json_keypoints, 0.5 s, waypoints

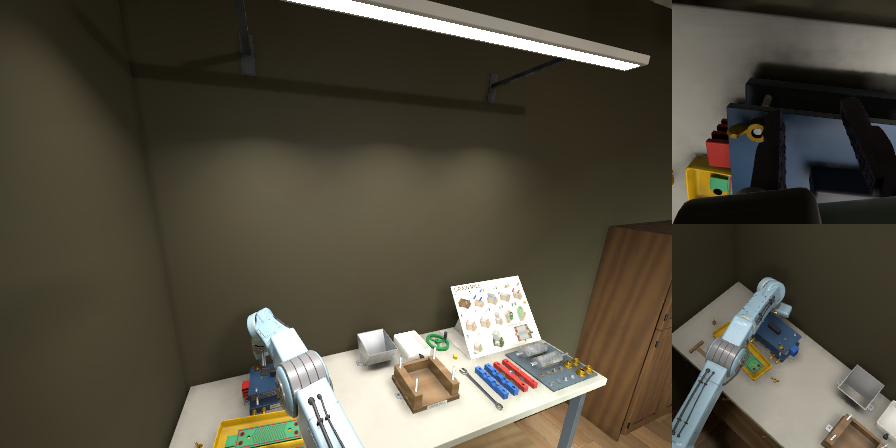R 788 218 96, 21 6 -98, 31 -95 0, 38. Base. Camera 30 158 773, 94 -27 -21, -28 -96 0
{"arm": {"points": [763.3, 210.7, 212.7, 779.1, 246.0, 95.4, 797.1, 190.5, 95.7]}, "base": [0.0, 0.0, 0.000]}

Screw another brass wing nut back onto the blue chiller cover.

{"arm": {"points": [748.9, 235.2, 213.4, 757.0, 268.6, 94.8, 775.1, 213.2, 94.7]}, "base": [-0.1, -0.1, -0.001]}
